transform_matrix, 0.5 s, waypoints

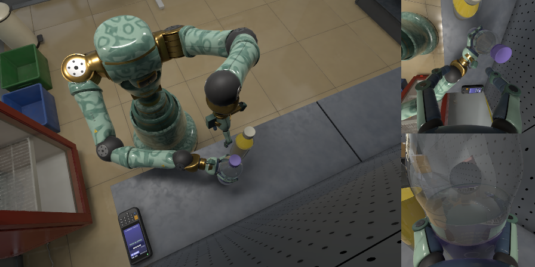R 554 172 117, 56 83 -2, 83 -56 0, 46, tips 0 -30 95, 0 27 97. L 476 142 260, 17 -1 -99, 98 7 17, 46, tips 0 29 97, 0 -28 97. Camera 635 19 750, -35 15 -92, 40 92 0
right matrix: 0.015 0.829 0.559 0.554 0.016 -0.560 0.829 0.172 1.000 -0.003 -0.022 0.117; gripper: 0.046; thumb: 0.000 -0.030 0.095; index: 0.000 0.027 0.097
left matrix: -0.063 0.983 0.171 0.476 0.998 0.066 -0.012 0.142 -0.023 0.170 -0.985 0.260; gripper: 0.046; thumb: 0.000 0.029 0.097; index: 0.000 -0.028 0.097

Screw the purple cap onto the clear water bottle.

right matrix: 0.021 0.829 0.559 0.606 0.024 -0.559 0.829 0.187 0.999 -0.004 -0.032 0.112; gripper: 0.030; thumb: 0.000 0.008 0.082; index: 0.000 -0.023 0.069
left matrix: -0.063 0.983 0.170 0.476 0.998 0.066 -0.011 0.142 -0.022 0.169 -0.985 0.260
